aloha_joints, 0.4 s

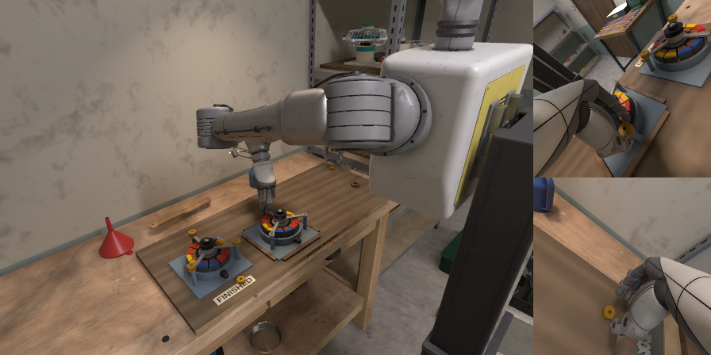R joints 32 70 -67 93 30 -31 64, 633 -465 69, 1 1 -100, 100 0 1, 38, tips 14 23 134, 26 78 135, 7 78 136, -11 43 71. L joints 74 20 -89 78 105 -96 -136, 547 52 104, 1 0 -100, 89 -45 0, 21, tips 15 -31 134, 26 -69 136, 6 -68 135, -11 -46 60. Torso joints 933. Base. Camera -173 654 709, 67 -58 -47, -67 -74 -4
[1.299, 0.354, -1.552, 1.358, 1.840, -1.681, -2.369, 0.21, 0.015, -0.031, 0.134, 0.026, -0.069, 0.136, 0.006, -0.068, 0.135, -0.011, -0.046, 0.060, 0.564, 1.219, -1.170, 1.622, 0.518, -0.535, 1.118, 0.37, 0.014, 0.023, 0.134, 0.026, 0.078, 0.135, 0.007, 0.078, 0.136, -0.011, 0.043, 0.071, 0.933, 0.000, 0.000, 0.000]

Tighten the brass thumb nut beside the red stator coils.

[1.210, 0.518, -1.434, 1.410, 1.993, -1.373, -1.783, 0.27, 0.015, -0.029, 0.134, 0.025, -0.073, 0.136, 0.006, -0.073, 0.135, -0.011, -0.044, 0.069, 0.561, 1.215, -1.169, 1.617, 0.514, -0.532, 1.118, 0.37, 0.014, 0.023, 0.134, 0.026, 0.078, 0.135, 0.007, 0.078, 0.136, -0.011, 0.043, 0.071, 0.935, 0.000, 0.000, 0.000]
